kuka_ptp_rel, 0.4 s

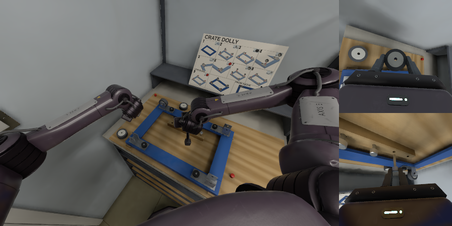R joints 97 56 -121 122 -50 -53 -23, 520 -244 108, 69 -16 -71, 23 97 0, 16. L joints 76 13 -83 77 -69 -55 11, 648 10 144, 69 10 -72, 58 -67 46, 59. Torso joints 772. Base. Camera 132 -29 642, 63 -23 -74, -34 -94 0

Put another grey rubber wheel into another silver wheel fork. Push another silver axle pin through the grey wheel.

R: PTP_REL {A1 -0.01, A2 0.03, A3 -0.04, A4 -0.03, A5 0.12, A6 0.01, A7 -0.10}
R: GRIP(0.0)
L: PTP_REL {A1 -8.01, A2 11.43, A3 6.34, A4 18.09, A5 4.73, A6 -2.42, A7 20.16}
L: GRIP(49.0)
